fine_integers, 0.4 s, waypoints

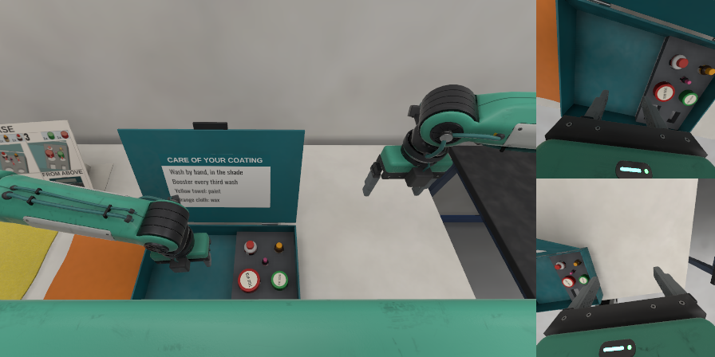R 428 -273 324, 1 -1 -100, 1 -100 1, 100. L 316 182 172, 0 0 -100, 7 -100 0, 62. Base. Head 0 54. Camera 128 0 790, 58 0 -82, 0 -100 0
42794,-27291,32376,31335,140,118,9981,31602,18173,17221,-31372,-1025,5,6180,0,0,0,-16,9507

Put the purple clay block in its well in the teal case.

42799,-27309,32361,31344,139,119,9981,32754,28493,16002,-31269,-2033,25,6180,3,-16,1,-20,9508
